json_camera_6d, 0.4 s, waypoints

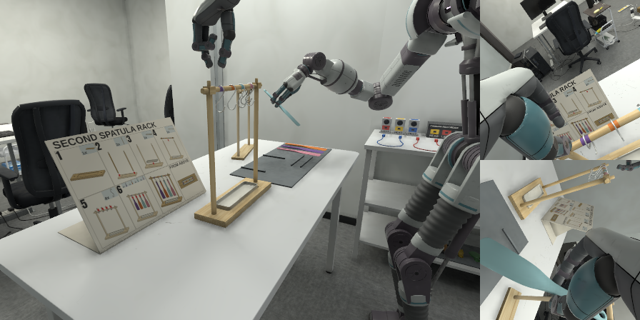R 180 -271 1305, -55 65 52, -50 24 -83, 15, tips 21 40 153, 30 76 154, 5 76 154. L -65 -259 717, 1 95 30, 89 13 -44, 7, tips 22 -38 153, 24 -77 155, 8 -54 93. Base. Camera 420, -1 -95 -30
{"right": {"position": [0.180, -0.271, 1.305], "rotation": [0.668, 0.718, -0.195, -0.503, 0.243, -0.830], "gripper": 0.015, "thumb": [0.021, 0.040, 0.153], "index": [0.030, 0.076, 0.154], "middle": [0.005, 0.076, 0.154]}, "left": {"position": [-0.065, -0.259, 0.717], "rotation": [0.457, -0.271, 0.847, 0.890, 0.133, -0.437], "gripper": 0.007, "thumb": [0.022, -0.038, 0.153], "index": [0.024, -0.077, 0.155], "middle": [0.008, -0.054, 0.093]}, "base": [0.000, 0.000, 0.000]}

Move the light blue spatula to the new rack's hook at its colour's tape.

{"right": {"position": [0.189, -0.259, 1.158], "rotation": [0.690, 0.676, -0.260, -0.530, 0.226, -0.817], "gripper": 0.000, "thumb": [0.022, 0.044, 0.152], "index": [0.030, 0.073, 0.153], "middle": [0.006, 0.074, 0.153]}, "left": {"position": [-0.065, -0.259, 0.717], "rotation": [0.457, -0.271, 0.847, 0.889, 0.133, -0.437], "gripper": 0.006, "thumb": [0.022, -0.039, 0.153], "index": [0.024, -0.077, 0.155], "middle": [0.008, -0.055, 0.093]}, "base": [0.000, 0.000, 0.000]}
